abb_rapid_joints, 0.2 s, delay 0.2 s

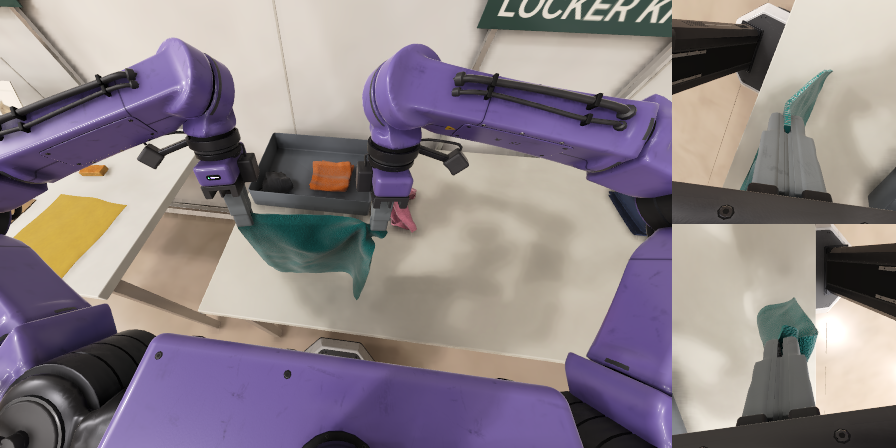R joints 116 29 89 108 -13 -119 25, 353 -41 1140, -21 -2 -98, -97 -11 21, 2. L joints 119 63 85 123 -3 -131 35, 332 203 1141, -29 -8 -95, 93 21 -30, 3. Torso joints 782. Base. Head 7 57. Camera 119 9 1484, 54 7 -84, 12 -99 0
T_ROB_R: MoveAbsJ [115.5,28.8,88.7,108.4,-13.2,-119.2,24.9], vmax, fine, tool0;
T_ROB_R: g_MoveTo 2.3;
T_ROB_L: MoveAbsJ [118.6,63.2,84.9,122.7,-3.1,-130.9,34.8], vmax, fine, tool0;
T_ROB_L: g_MoveTo 2.8;
Set_torso [781.8];
Set_base [0.0,0.0,0.0];
Set_head [6.9,57.2];

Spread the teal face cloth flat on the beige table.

T_ROB_R: MoveAbsJ [116.9,27.5,88.8,111.8,-6.1,-115.3,31.0], vmax, fine, tool0;
T_ROB_R: g_MoveTo 1.7;
T_ROB_L: MoveAbsJ [123.0,68.7,82.1,127.4,7.3,-139.9,34.3], vmax, fine, tool0;
T_ROB_L: g_MoveTo 0.0;
Set_base [-0.1,0.0,0.0];
